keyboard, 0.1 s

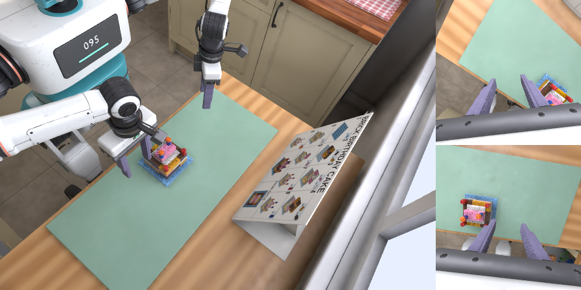R -130 692 367, 1 100 0, -61 1 -79, 60. L 44 710 630, 0 100 -1, 13 -1 -99, 60. Base. Camera 866, 10 84 53, 99 -12 0

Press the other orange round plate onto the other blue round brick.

R> a1 r1 s2
